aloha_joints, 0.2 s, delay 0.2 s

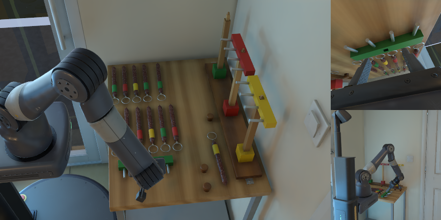R joints 32 54 93 38 63 -148, 429 -89 61, 0 64 -77, -100 0 0, 70. Torso joints 536. Base. Camera 412 -746 1078, 8 65 -75, 99 -11 1
[0.563, 0.941, 1.619, 0.656, 1.104, -2.591, 0.64, 0.536, 0.000, 0.000, 0.000]

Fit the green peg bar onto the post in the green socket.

[0.558, 1.029, 1.598, 0.676, 1.045, -2.632, 0.64, 0.536, 0.000, 0.000, 0.000]
